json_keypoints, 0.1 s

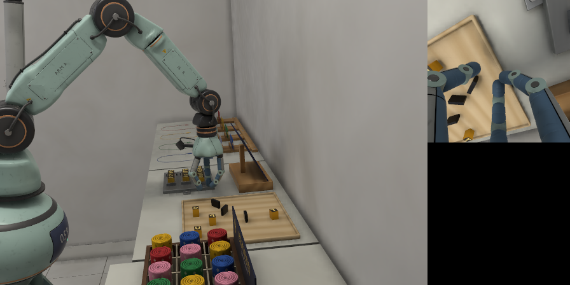R 469 155 859, -2 -1 -100, 83 56 -2, 20, tips 0 -36 147, 7 5 147, -7 4 147. Base. Camera 403 -1138 1326, 6 96 -25, 99 -8 -6
{"arm": {"points": [470.9, 155.6, 979.3, 452.6, 143.8, 859.7, 485.2, 166.0, 859.0], "thumb": [0.0, -36.2, 146.5], "index": [7.4, 4.7, 147.0], "middle": [-7.2, 4.1, 147.0]}, "base": [0.0, 0.0, 0.000]}

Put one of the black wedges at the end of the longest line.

{"arm": {"points": [494.7, 98.6, 977.8, 481.0, 84.8, 857.8, 509.1, 111.0, 857.7], "thumb": [0.0, -36.7, 146.4], "index": [6.4, 4.4, 146.0], "middle": [-5.8, 4.2, 145.9]}, "base": [-0.1, 0.1, 0.000]}
